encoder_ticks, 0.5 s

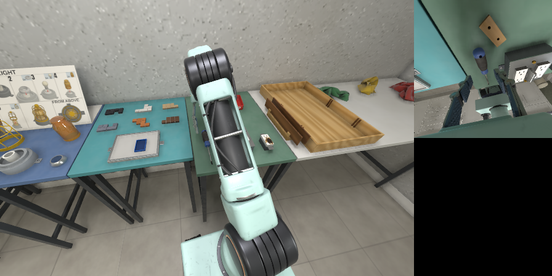R joints -7 46 -18 65 11 100 -6, 510 -13 80, -50 3 -87, -6 -100 0, 62. Torso joints 261. Base. Camera -2 114 549, 68 -18 -71, -26 -97 0
1963,2575,1849,2793,2168,3183,1983,62,261,0,0,2048

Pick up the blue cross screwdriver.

1974,2619,1855,2804,2176,3129,1983,62,261,0,0,2048
